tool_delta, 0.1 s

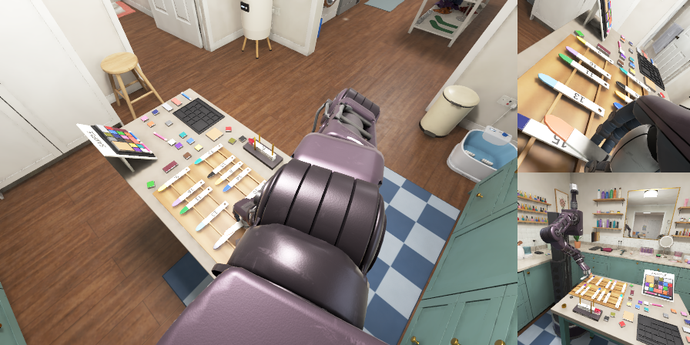R -46 647 263, -5 100 -1, -57 -2 82, 14, tips 13 25 104, 20 51 105, 5 52 105, -8 34 51, -18 33 46. Base. Head -64 56. Camera 706, 0 83 56, 100 0 0

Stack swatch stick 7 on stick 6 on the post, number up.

R472530480499499520486t501510498i499494498m500496498r500500498l500501498 B500500500 E500500
